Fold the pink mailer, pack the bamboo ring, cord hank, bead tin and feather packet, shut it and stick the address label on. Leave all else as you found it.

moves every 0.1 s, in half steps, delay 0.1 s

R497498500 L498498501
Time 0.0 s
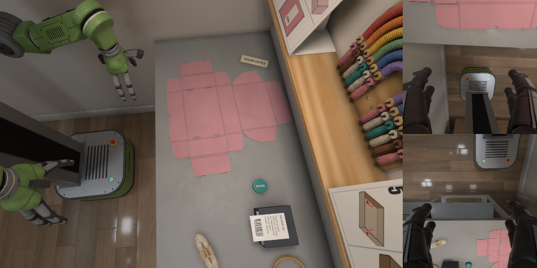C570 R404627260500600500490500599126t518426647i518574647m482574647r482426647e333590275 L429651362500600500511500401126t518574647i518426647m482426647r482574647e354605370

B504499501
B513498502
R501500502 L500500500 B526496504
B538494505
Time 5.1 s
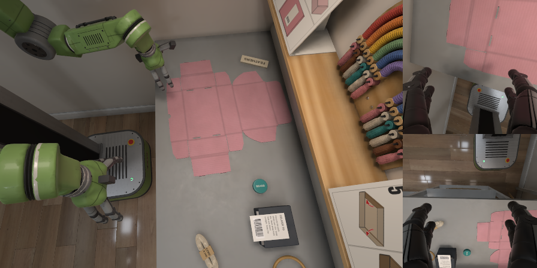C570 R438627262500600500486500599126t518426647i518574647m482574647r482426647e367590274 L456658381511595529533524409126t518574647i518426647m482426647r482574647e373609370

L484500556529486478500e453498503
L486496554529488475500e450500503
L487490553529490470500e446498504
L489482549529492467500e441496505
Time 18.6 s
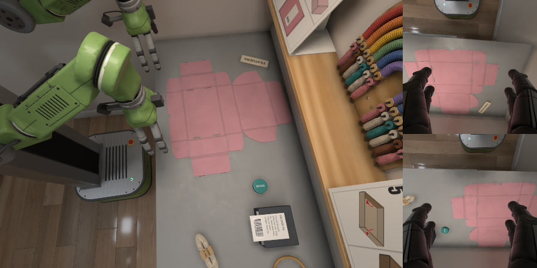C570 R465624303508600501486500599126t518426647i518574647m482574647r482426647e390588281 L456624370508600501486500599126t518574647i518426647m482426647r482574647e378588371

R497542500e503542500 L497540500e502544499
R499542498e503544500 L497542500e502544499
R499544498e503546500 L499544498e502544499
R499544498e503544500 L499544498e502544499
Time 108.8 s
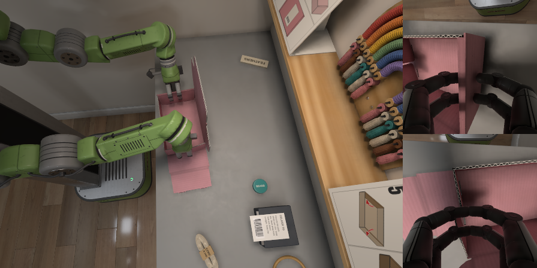C570 R479679308500599514489486598000t518494629i518504630m482505630r482495630e404623282 L468684362507593463483538591012t518515627i518487627m482487627r482512626e387627376

L497510500535500507500i500506497r500495498
L497512500538502507500t500498499i500506497m500506498r500494498
L497514500536502508500i500506497m500506498r500494498
L498512501533500508500t500500501i500504499m500503499r500496499
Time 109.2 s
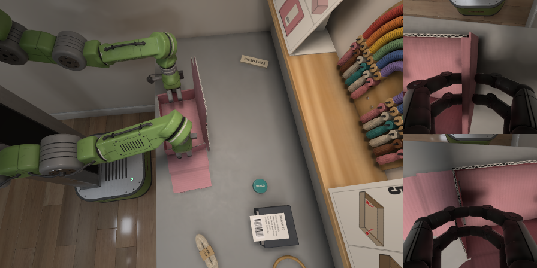C570 R479679308500599514489486598000t518494629i518504630m482505630r482495630e404623283 L468685362503599487482513598008t518513626i518489625m482489625r482512625e389625371

L498498504522500505500t500499499i500506498m500506498r500492497
L500486506t500498499i500507498
L500484506t500491497i500514495m500513495r500485494
L500490506t500491498i500515494m500514494r500484493
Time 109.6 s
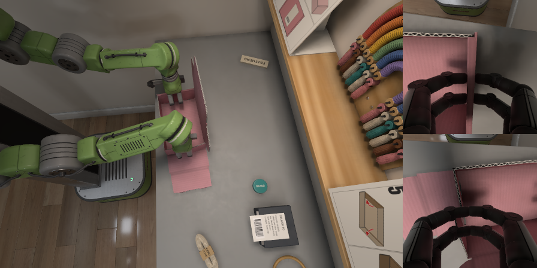C570 R479679307500599514489486598000t518494629i518504630m482505630r482495630e404623282 L468684363501600500482500598006t518512626i518490626m482490626r482511626e391624369

Lt500492497i500516492m500515492r500483491
Lt500492496i500517490m500516490r500482489
Lt500491494i500518488m500517488r500482487
Lr500481487
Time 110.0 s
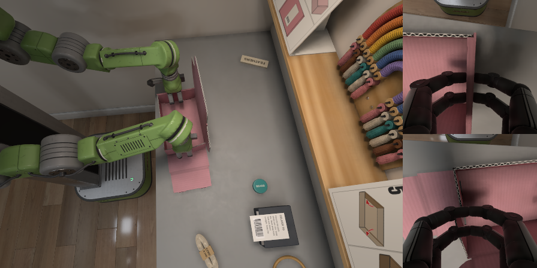C570 R479679307500599514489486598000t518494629i518504630m482505630r482495630e404623282 L468684363500600500482500598005t518511628i518490628m482490628r482511629e391624369

hold
hold
L498504504
L498512504
L498516504
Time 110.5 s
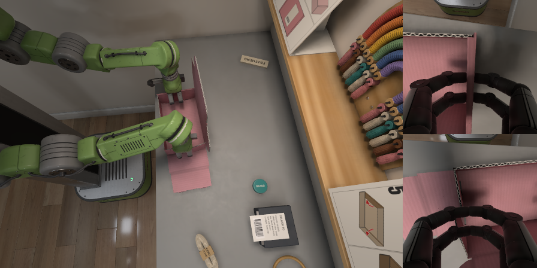C570 R479679308500599514489486598000t518494629i518504630m482505630r482495630e404623282 L468685363500600500482500598005t518511628i518490628m482490628r482511628e391624369

L498516501
L497524503
L497530503
hold
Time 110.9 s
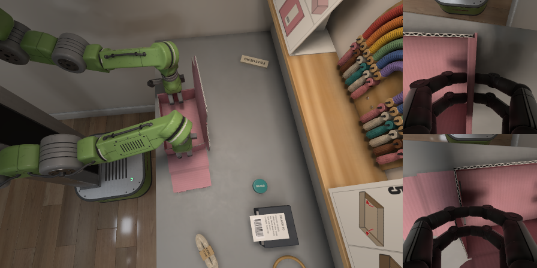C570 R479679308500599514489486598000t518494629i518504630m482505630r482495630e405623283 L468685363502600500482500598005t518511627i518490627m482490627r482511628e391625369

Li500517490m500517490r500481489
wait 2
Lt500495498i500509496m500509496r500490495
Lt500500501i500501500m500501500r500499500
Lt500501500i500500501m500499500r500500501
L497524503t500502500i500499500r500501500
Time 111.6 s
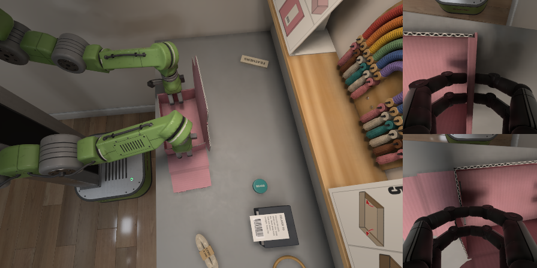C570 R479679308499599514489486598000t518494629i518504630m482505630r482495630e404623283 L468686363501600500482500598006t518511627i518490626m482490627r482511627e391625369

Li500499500m500499500r500501500
hold
hold
hold
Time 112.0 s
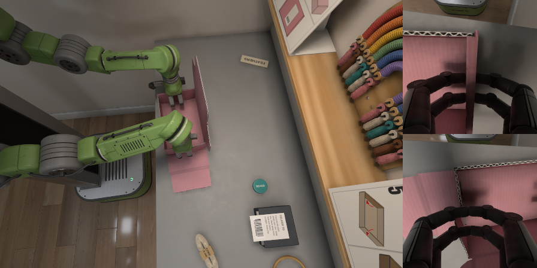C570 R479679307500599514489486598000t518494629i518504630m482505630r482495630e404623282 L468688363500600500482500598009t518513627i518488627m482488627r482512628e391626369

Lt500502500i500498500m500498500r500502500
Lt500506502i500493502m500493502r500506502
Lt500507503i500491503m500491503r500507502
Li500490504m500490503r500506502
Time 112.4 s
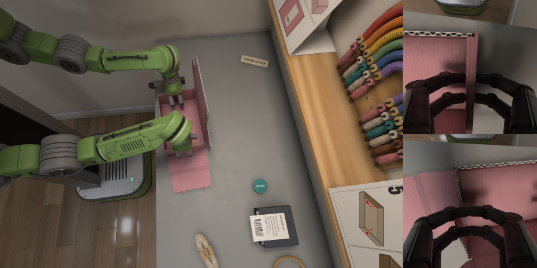C570 R479679308500599514489486598000t518494629i518504630m482505630r482495630e404623282 L468688363500600500482500598017t518517628i518484628m482484628r482515629e391626369

Lt500503502i500492503m500493503r500504501
Li500495502m500495502
Li500498502
Li500500501m500500501r500501501
